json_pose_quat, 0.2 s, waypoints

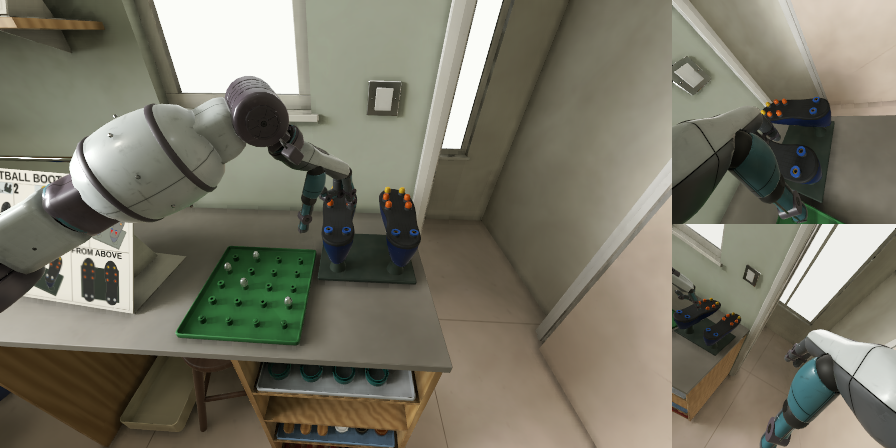R 469 -433 469, 0 0 -100, 100 0 0, 119, tips 21 -14 152, 30 130 154, 6 130 155. L 717 46 198, 0 0 -100, -66 75 0, 77, tips 23 7 154, 21 -126 154, 9 -54 93. Base. Head 3 36. Camera 243 5 514, 81 4 -59, 5 -100 0
{"right": {"position": [0.469, -0.433, 0.469], "rotation": [0.002, 0.707, 0.707, 0.000], "gripper": 0.119, "thumb": [0.021, -0.014, 0.152], "index": [0.030, 0.130, 0.154], "middle": [0.006, 0.130, 0.155]}, "left": {"position": [0.717, 0.046, 0.198], "rotation": [0.000, 0.353, -0.936, 0.000], "gripper": 0.077, "thumb": [0.023, 0.007, 0.154], "index": [0.021, -0.126, 0.154], "middle": [0.009, -0.054, 0.093]}, "base": [0.000, 0.000, 0.000], "head": [0.053, 0.628]}

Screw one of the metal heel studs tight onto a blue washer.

{"left": {"gripper": 0.084, "thumb": [0.022, 0.014, 0.152], "index": [0.022, -0.130, 0.153], "middle": [0.009, -0.054, 0.092]}}
